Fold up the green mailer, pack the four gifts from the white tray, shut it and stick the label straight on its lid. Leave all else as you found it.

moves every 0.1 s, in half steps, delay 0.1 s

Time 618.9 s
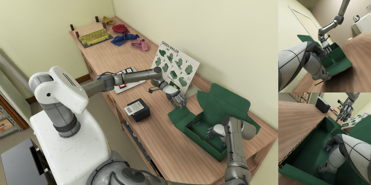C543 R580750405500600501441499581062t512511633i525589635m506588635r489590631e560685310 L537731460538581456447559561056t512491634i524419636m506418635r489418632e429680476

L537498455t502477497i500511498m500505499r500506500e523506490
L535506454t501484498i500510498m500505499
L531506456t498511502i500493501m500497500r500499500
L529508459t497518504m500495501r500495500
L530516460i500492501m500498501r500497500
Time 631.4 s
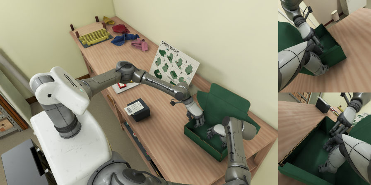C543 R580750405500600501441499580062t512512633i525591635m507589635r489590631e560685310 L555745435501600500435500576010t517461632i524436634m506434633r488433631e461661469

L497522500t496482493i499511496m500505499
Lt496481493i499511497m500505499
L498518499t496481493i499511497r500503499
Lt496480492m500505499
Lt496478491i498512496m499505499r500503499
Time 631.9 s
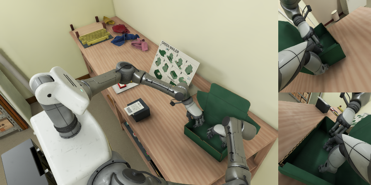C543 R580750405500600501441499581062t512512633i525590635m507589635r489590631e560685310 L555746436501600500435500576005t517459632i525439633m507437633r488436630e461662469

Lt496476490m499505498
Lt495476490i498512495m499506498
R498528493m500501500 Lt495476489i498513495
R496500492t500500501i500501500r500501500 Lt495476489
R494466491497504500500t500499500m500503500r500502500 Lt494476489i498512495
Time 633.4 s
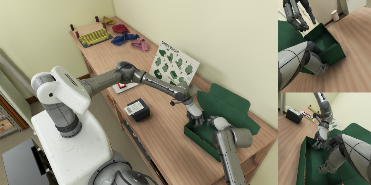C543 R570719401499595530489470595067t512509634i525592635m507593635r489593631e555690278 L555746436500600500435500576003t517458632i525440634m506438633r488437630e461661469

R468474493520532503500 Lt503473488
R472478494518530503500 Lt503473488
R481486495512520501500 Lt503473488
R488492499507510500500 Lt503473488
R496498499503504500500 Lt503474488
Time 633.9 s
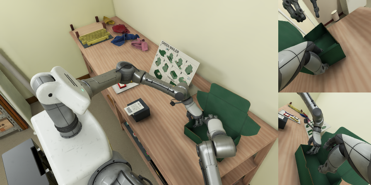C543 R564713400505591542510458590067t512509634i525592635m507593635r489593631e543703274 L555746436500600500435500576003t517458632i525440634m506438633r488437630e461662469

Lt503474488
Lt503473488
Lt503473488
Lt503473488
Lt503473488
R502502501 Lt503473488
Lt503473488
R502502501 Lt503473488
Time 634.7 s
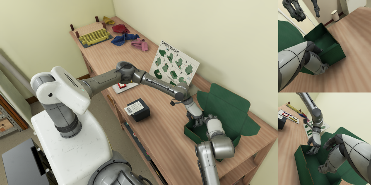C543 R564714400505591542510458590067t512509634i525592635m507593635r489593631e542704274 L555746436500600500435500576003t517458632i525440634m506438633r488437630e461662469

Lt503473488
Lt503473488
Lt503473488
Rt500503501i500504500m500501501 Lt503473488
Rt503520502i501517498m500510501r499505500 Lt503473488
Rt509550497i503542486m500530501r498517499 Lt503473488
Rt514574482i504552475m499553489r496541491 Lt503473488
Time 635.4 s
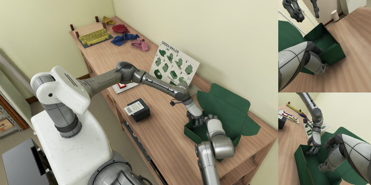C543 R565714400505591542510458590063t515528636i526611633m507605637r488599631e542704274 L555746436500600500435500576003t517458632i525440634m506438633r488437630e461662469

Rt516577464i503542474m498554480r494549482 Lt503473488
Rt511551469m498540476r495539481 Lt503473488
Rt506523481i500509491m499520484 Lt503473488
Rt501505495i499499501m500507494 Lt503473488
Rt499494502i493476520m499483512r499495504 Lt503473488
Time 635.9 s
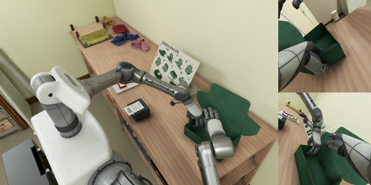C543 R565714400505591542510458590040t530603603i529653606m505664612r482651612e542704274 L555746436500600500435500576003t517458632i525440634m506438633r488437630e461662469

Rt497479499i489440532m499424521r502450519 Lt503473488
Rt494459490i492412525m501391487r505404497 Lt503473488
Rt494452484i496426510m503409457r507404458 Lt503473488
Rt496465483i501452498m503456452r506443446 Lt503473488
Rt499486487i501478496 Lt503473488
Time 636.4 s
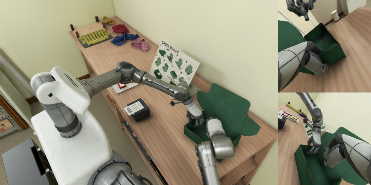C543 R565714400505591542510458590000t523554591i518561637m506549591r489544586e542704274 L555746436500600500435500576003t517458632i525440634m506438633r488437630e461662469

Rt500496497m500498492 Lt503473488
Rt500498499i500496499m500500495r500500494 Lt503473488
R488506516502504501500r500501495 Lt503473488
R463518545506510499500 Lt503473488
R441528568507514498500m500500499 Lt503473488
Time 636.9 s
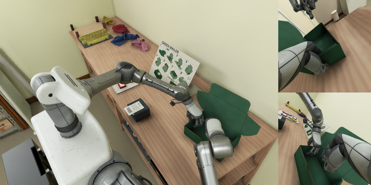C543 R562715404506590543513456589000t523548587i519552635m507547581r489544572e539709278 L555746436500600500435500576003t517459632i525440634m506438633r488437630e461662469

R433532577507516498500 Lt503473488
R438530574508518499500 Lt503473488
R446530564508516499500 Lt503474488
R460526552507512498500 Lt503474488
R472526539 Lt503474488
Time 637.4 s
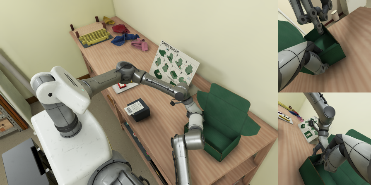C543 R547723421514587548524450583000t523548587i519552635m507547580r489544572e517725298 L555746436501600500435500576003t517458632i525440634m506438633r488437630e461662469

R485524526 Lt503474488
R495524514 Lt503474488
R498522506 Lt503474488
R499522502 Lt503474488
R500522500 Lt503474488
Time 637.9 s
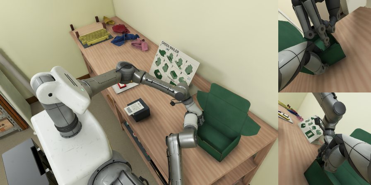C543 R545729426514587548525450583000t523548587i519552635m507547580r489544572e512727301 L555746436501600500435500576003t517458632i525440634m506438633r488437630e461662469

R501520496 Lt503474488
R501522496 Lt503474488
R501528496 Lt503474488
R502536497i501497499 Lt503474488
R502542497i501496499 Lt503474488
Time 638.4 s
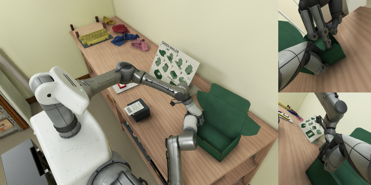C543 R545730425515585550524448582000t523548587i518556636m507547580r489544572e510727299 L555746436501600500435500576004t517458632i525439634m506438634r488436630e461662469

R504544498 Lt503474488
Ri501495498 Lt502474489i497515494
Ri501493498 Lt502474489
Lt502474489
Ri501490497 Lt502474488i499515493
